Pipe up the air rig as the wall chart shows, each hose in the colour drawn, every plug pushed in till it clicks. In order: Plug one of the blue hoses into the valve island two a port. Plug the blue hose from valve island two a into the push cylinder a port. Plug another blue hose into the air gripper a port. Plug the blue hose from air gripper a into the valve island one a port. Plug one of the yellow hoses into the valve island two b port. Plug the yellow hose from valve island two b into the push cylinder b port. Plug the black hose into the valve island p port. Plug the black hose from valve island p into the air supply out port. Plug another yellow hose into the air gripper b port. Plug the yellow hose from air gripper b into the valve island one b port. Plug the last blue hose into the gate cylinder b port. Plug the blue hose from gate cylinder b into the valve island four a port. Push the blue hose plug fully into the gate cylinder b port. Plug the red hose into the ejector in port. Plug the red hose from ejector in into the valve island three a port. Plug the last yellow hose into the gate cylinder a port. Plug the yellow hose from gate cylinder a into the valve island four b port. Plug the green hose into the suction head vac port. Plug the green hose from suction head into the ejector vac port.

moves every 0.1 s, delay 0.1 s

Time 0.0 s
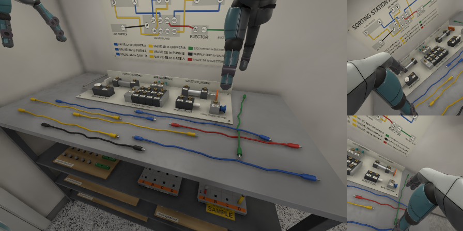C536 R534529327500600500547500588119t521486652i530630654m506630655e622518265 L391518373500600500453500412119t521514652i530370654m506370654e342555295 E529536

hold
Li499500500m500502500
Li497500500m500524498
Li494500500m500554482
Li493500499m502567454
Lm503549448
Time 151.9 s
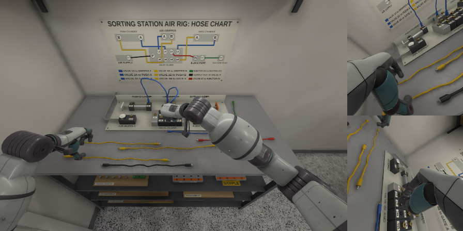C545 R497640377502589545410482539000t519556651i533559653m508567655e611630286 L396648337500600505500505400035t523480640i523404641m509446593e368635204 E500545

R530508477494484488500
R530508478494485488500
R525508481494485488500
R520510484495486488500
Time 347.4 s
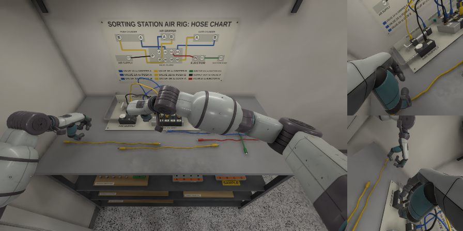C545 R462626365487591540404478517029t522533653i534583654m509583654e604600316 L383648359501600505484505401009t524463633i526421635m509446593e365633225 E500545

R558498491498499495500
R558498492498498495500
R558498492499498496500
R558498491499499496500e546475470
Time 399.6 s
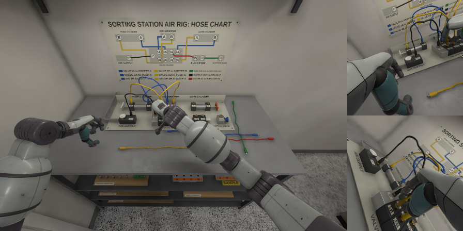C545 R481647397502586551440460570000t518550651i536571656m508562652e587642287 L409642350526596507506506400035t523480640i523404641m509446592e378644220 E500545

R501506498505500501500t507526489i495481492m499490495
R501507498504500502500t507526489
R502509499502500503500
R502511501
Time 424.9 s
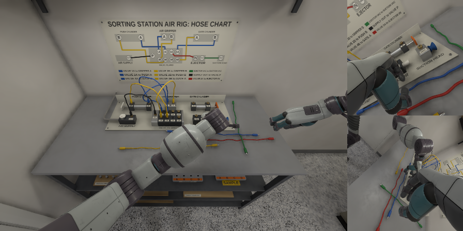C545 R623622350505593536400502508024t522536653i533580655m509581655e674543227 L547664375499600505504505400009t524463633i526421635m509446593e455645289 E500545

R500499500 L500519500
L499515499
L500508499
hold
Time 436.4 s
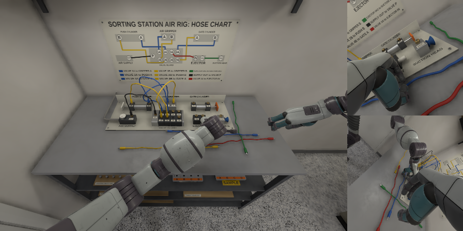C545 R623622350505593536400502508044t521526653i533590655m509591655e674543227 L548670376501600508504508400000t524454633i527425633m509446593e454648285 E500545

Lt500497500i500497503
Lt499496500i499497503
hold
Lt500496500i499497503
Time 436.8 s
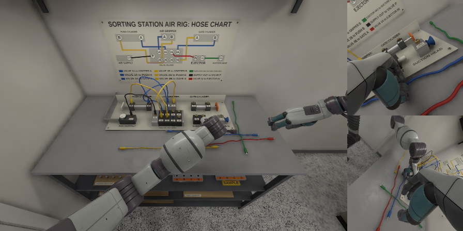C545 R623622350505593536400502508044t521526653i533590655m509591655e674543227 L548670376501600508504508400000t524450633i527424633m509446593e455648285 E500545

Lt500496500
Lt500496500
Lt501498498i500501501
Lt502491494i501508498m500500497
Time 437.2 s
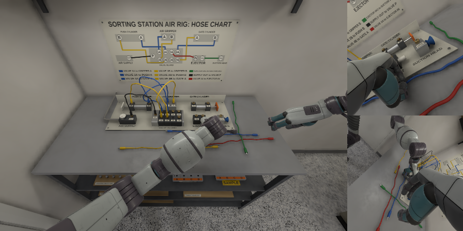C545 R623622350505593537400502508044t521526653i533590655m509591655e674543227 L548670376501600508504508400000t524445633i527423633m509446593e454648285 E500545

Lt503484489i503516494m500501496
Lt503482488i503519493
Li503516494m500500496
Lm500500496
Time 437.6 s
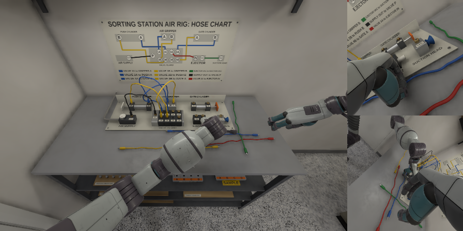C545 R623622350505593537400502508044t521526653i533590655m509591655e674543227 L548671376500600507504507400000t525441630i527427631m509447589e454648285 E500545

Li503516493m500500496
L501508499t503484489i502516493m500500496
L501498499m500500496
L501483498t499503503i498498504m500499509
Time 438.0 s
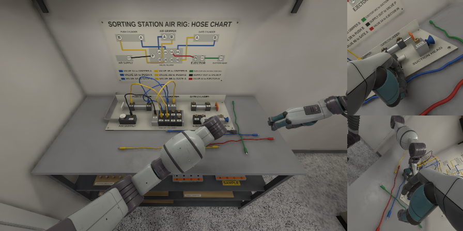C545 R623621350505593537400502508044t521526653i533590655m509591655e674543227 L548671376500600507504507400000t526441630i530428632m509446584e455648285 E500545

L500467497498500498500t498507503i496500504e501494509
L498459494497500494500t499507502i497500503
L495460490496501489500t499505500i499503500
L495459487496501484500t500502500i501505500e489502497
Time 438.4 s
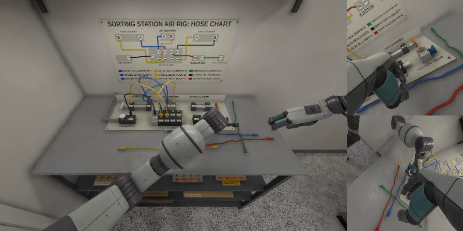C545 R623621350505593537400502508044t521526653i533590655m509591655e674543227 L547658373506600504504504400000t524448633i527428636m509446593e454647286 E500545

L494456486495501482500e474495509
L493453484495501481500i500504500e462486520
L493452484494501481500t501493496i500506496m500500498e456480525
L493452483494502481500t503484491i503514491m500501496e454477525
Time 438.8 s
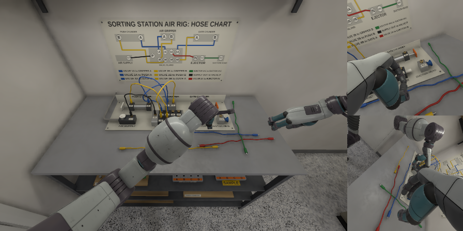C545 R623621350505593537400502508044t521526653i533590655m509591655e674543227 L546638367531595499503498400000t524450634i528432636m509446593e445645289 E500545

L494452483494502481500t503483491i503514491e459479520
L494453482494501480500t502489494i502509495m500500496e473490507
L494456481494501480500t501494497i501504498m500500496
L494461479494502480500t500499499i501500500m500500496
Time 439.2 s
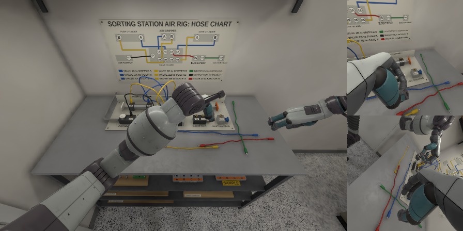C545 R623621350505593537400502508044t521526653i533590655m509591655e674543227 L545617360556583493500491400000t524447633i528433634m509446588e430637297 E500545

L493467476494502480500t500501499i500498500m500500496
L493471472495501480500t500501499m500500496
L492477468495501480500m500499497
L492480467495501480500m500499500
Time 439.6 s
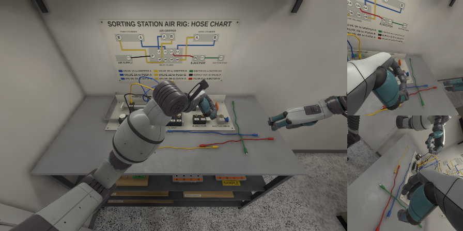C545 R623622350505593537400502508044t521526653i533590655m509591655e674543227 L543603349576564486495486401000t524449632i528431635m509446583e428643288 E500545

R493506499 L493484470495501480500t502490495i502509495m500500502
R482514497 L494487475495501481500t504483490i504516490m500500501
R472522495 L492500493495501485500t504481488i504518488m500500498
R467525495 L489515515497501490500t503487491i503513492m500500496
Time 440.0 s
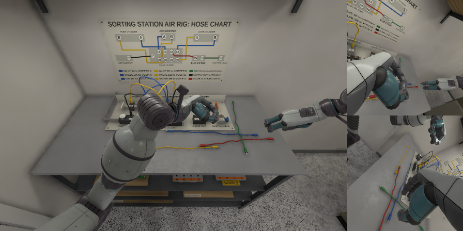C545 R618625349505593536400502508044t521526653i533590655m509591655e674544228 L541595337590541482489482402000t524447631i528433633m509445584e427653273 E500545

R466526495 L489525530498501494500t502491494i503508495
R468525495500499501500 L490528535t501496496i502504497m500500497
R474520496 L492524532t501500499i502500500m500499497
R479517496 L494520525t500504501i499496502m500499497
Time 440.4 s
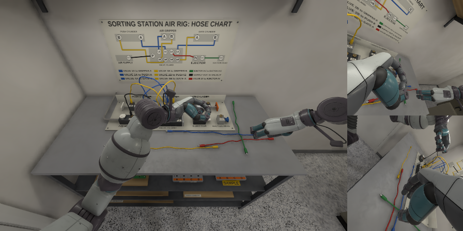C545 R605635347504593537400502507044t521526653i533590655m509591655e674551230 L537604348592534480486480403000t524447630i530433633m509445579e423655267 E500545

R487510497 L497513515t500504502i499495502m500499499
R494505498 L499506507i499497501m500500503
Lt501496498i500504498m500501506
Lt503486492i502514492
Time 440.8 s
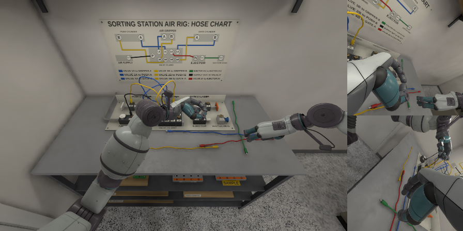C545 R600639346504593537400502507044t521526653i533590655m509591655e673555232 L536608354592534480486480403000t524451632i529429635m509445579e421654267 E500545

Lt504479487i504520487m500500501
Lt503485491i502515491m500500496
Lt502489494i500509495m500500496
R501500500 Lt503494496i503506497m500500497
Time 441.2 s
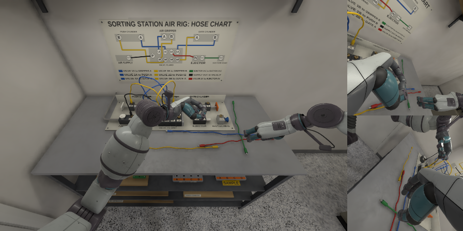C545 R600639346504593537400502507044t521526653i533590655m509591655e673555232 L536609354592534480487480403000t522447630i528433632m509445580e421654267 E500545

Lt502498499i501502500m500499497
Lt500502501i496497502m500499497
Lt500505502i497495503m500499498
Lm500500502
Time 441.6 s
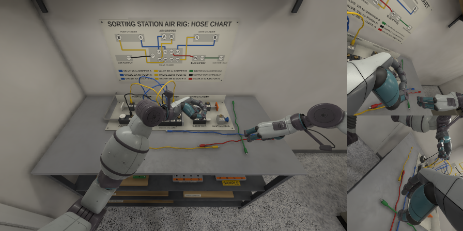C545 R600639346504593537400502507044t521526653i533590655m509591655e673555232 L536609354592534480487480403000t523448631i530432634m509444577e421654267 E500545

R501499500t500503501i500496500m500497500 L500501500500499502500t500503501i500497501m500501504
R504497501t500506501i500494500m500494500 L501505503501498506500t500506501i499495500m500501507
R508494501t500505500i500494500 L503509505501497511500t500512501i498491500m500499509
R511493502t500506500i500494500m500495500 L505514507501496516500t500514501i498489500m500498509
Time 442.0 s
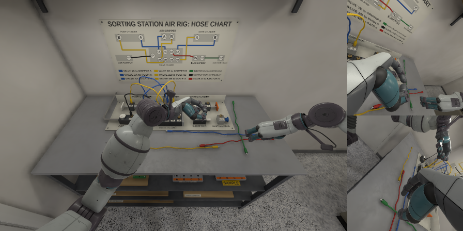C545 R601638346504593537400502507036t522529654i533586655m509587655e673554232 L536610355590539482489480403000t524454632i529426635m509445582e422654268 E500545

R512492502t500506500i500495500m500495500 L506516507501495518500i498493500m500500508
R513492502t500506499i500496499m500497499 L506516508502495519500m500501506
R514491501t500500499i500498500m500499500 L506516509502495520500t500501500m500502504
R515490502t499500500i501500500m500499500 L506517510502495520500i500501500
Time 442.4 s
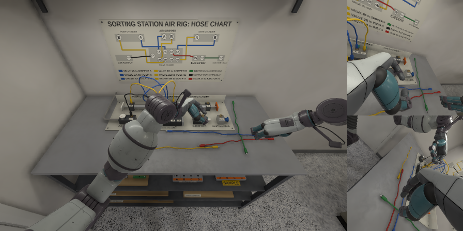C545 R606635347504593537400502507024t522536653i533580654m509581654e673551230 L537617358579560489501481402014t523466633i526418635m509445592e423650276 E500545

R515489502501501500500m500499500 L506518510501495520500t501499500
R516489502t500501500m500498500 L507519510501495520500i500501500e511483529
R517489502 L508518510502495520500e504475536
R515490502i499500500 L507520511502495521500t500499500e502472537
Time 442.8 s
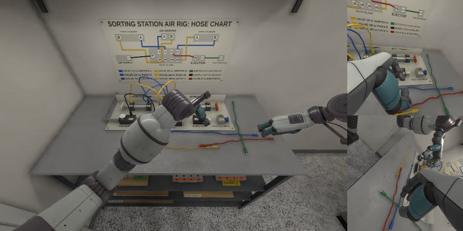C545 R613630347504593537400502508024t521535653i534580655m509580654e674547228 L539626363560580495513484402013t524465633i526419635m509446593e428645287 E500545

R514490502 L506521512502495521500e508473534
R514491502 L507521512501495520500i500501500e510470535
R513492502 L508522513501495519500e514472532
R511492501 L507523514502495520500e521478526
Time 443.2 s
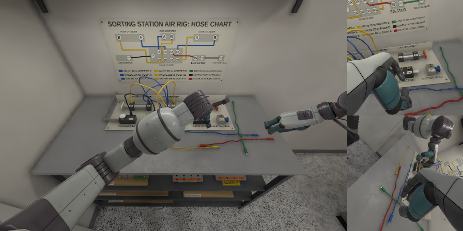C545 R619626348504593537400501508024t521536653i533580655m509580654e674544227 L541635368535594501524492403012t524465633i526419635m509446593e430633301 E500545

R510493501 L507524514502495519500e527485519
R509493501 L508521513501495518500e528487516
R508494501 L507519511501496516500
R507495501 L505516509501497513500
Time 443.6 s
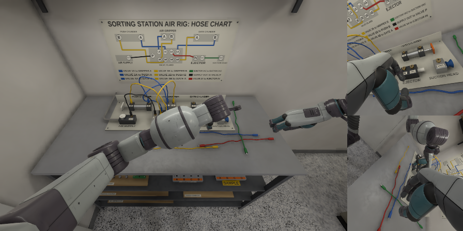C545 R623623349504593537400501508024t521536653i533580655m509580654e674542226 L542645374509599504532500405011t524465633i526420635m509446593e440626310 E500545

R506496501 L503512506501498509500
L502505503501499505500
hold
R500500500
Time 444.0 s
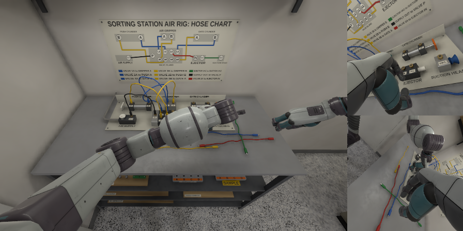C545 R624622349504593537400501508024t521536653i533580655m509580654e674541226 L543649376498600505534506406011t524465633i526420635m509446593e447623313 E500545

hold
hold
L501512501
L502524501
L502534500e499510491
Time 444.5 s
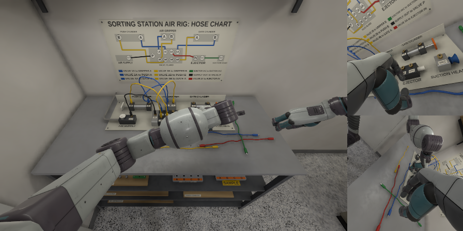C545 R625622349504593537400501508024t521536653i533580655m509580654e674541226 L543652376498600505534505406011t524465633i526420635m509446593e447623313 E500545

L502534501e499509492
L501533501e499509491
L500530500e499509492
L501522500500500499500
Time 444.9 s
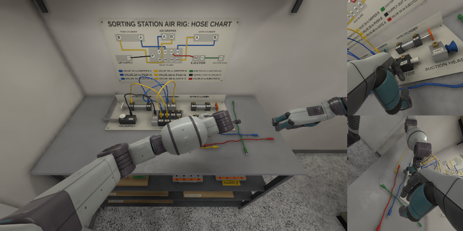C545 R625622349504593537400501508024t521536653i533580655m509580654e674541226 L544666377498600505534505406011t524465633i526420635m509446593e447627309 E500545

L500516500
L500510500i500499500
L499507502
hold
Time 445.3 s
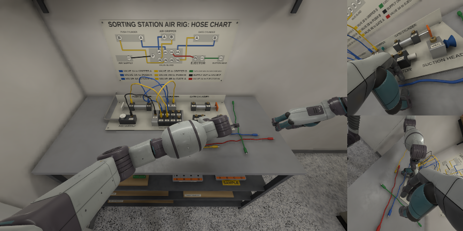C545 R625622350504593538400502508024t521536653i533580655m509580654e674541227 L544670377498600507534507406011t524464633i526421634m509446593e447630308 E500545

Li499498502
L500501501500500500500
Li499497503
hold
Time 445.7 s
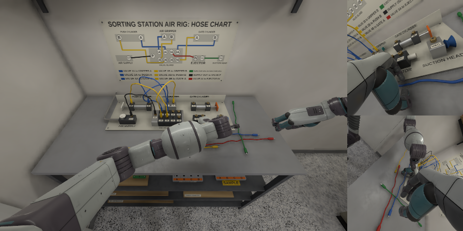C545 R625622349504593537400501508024t521536653i533580655m509580654e674541226 L544670376498600508534508406011t524464633i526421634m509446593e447630307 E500545

Li499496503
hold
L500500500500500500500i499495503
hold
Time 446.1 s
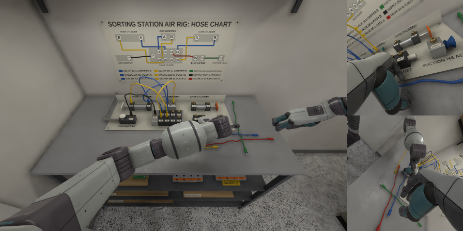C545 R625622349504593538400501508024t521536653i533580655m509580654e674541226 L545669377499600508534508406011t524464633i526421635m509446593e447630307 E500545

hold
hold
Lt500501500i499495501
Lt500505500i499490501
Lt500508501i498486501
